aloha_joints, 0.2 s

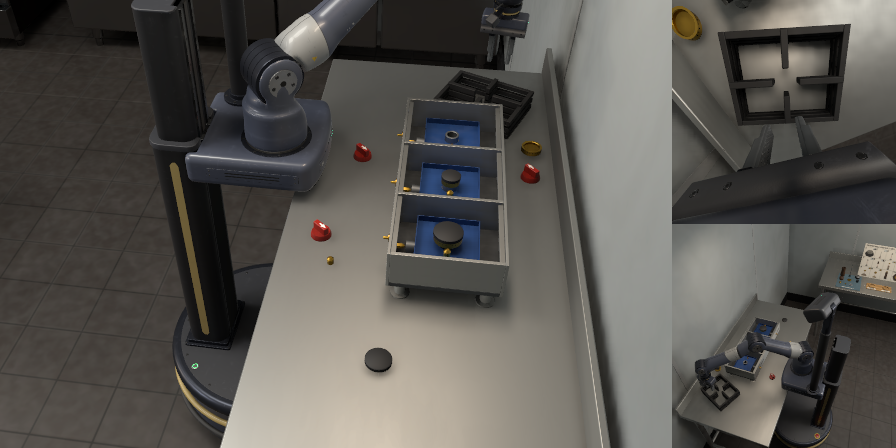R joints -36 63 39 0 78 -44, 570 376 140, -1 0 -100, -99 16 0, 34. Torso joints 580. Base. Camera 410 -1354 1095, -11 73 -67, 99 15 0
[-0.634, 1.104, 0.684, 0.000, 1.359, -0.773, 0.31, 0.580, 0.000, 0.000, 0.000]

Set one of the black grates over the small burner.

[-0.629, 1.089, 0.776, 0.002, 1.276, -0.639, 0.32, 0.580, 0.000, 0.000, 0.000]
